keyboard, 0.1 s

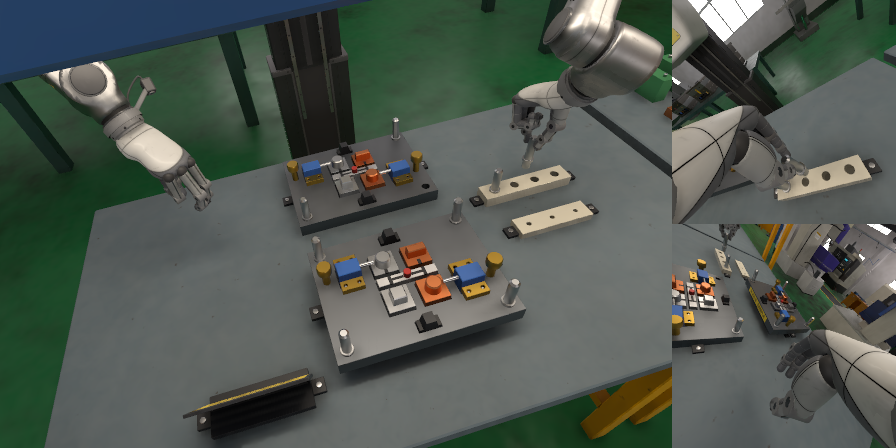R -325 488 538, 0 100 0, 81 0 -58, 40, tips 14 23 134, 26 79 135, 7 79 135, -11 43 71. L 323 512 643, 0 100 -1, 47 -1 -88, 2, tips 16 -36 134, 18 -61 135, 7 -47 71, -11 -45 63. Base. Camera 643, -8 74 67, 99 11 0

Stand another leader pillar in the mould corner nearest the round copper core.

L> a18 r8 x2 ring 0 -1 -1
